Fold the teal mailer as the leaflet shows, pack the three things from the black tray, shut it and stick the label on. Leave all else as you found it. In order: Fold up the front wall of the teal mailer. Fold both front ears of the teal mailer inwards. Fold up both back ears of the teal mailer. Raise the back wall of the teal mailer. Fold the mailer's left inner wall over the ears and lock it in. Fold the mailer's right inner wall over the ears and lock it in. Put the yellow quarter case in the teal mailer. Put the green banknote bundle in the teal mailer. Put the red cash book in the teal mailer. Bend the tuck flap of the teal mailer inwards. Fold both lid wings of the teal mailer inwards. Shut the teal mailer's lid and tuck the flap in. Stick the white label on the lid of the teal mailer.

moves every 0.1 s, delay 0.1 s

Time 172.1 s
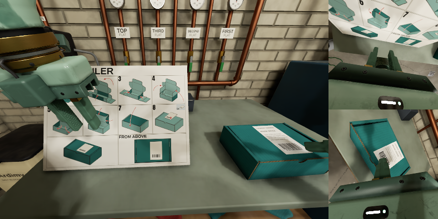C528 R590551296467570564531445577000e639540205 L461533295508597521600492501030e391505269 E505528

R498501508478524505500
R499502507478523504500e497488545
R500504506480522503500e495487539
R500512503488514502500
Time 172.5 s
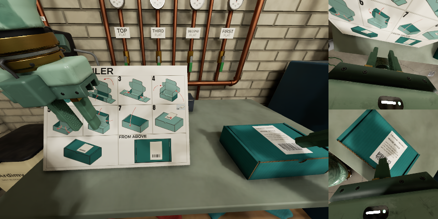C528 R590552300482587546562473574000e638536224 L461534295508597521600492501030e391505269 E505528

R501520501
R502515499
R501504500499500500500
R500491509
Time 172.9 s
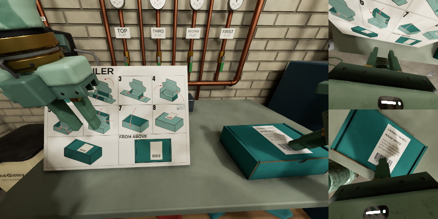C528 R590556301484589543568478570000e638536225 L461533295508597521600492501030e391505269 E505528

R499479518
R497495522
R497519520
R499521513
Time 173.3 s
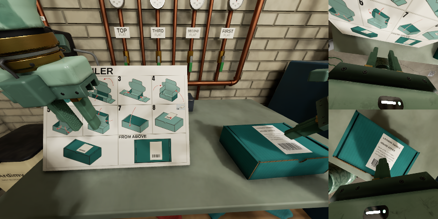C528 R589554308484590541568480570000e636535233 L461533295508597521600492501030e391505269 E505528

R500505506
R499491512
R498480521
R497495523
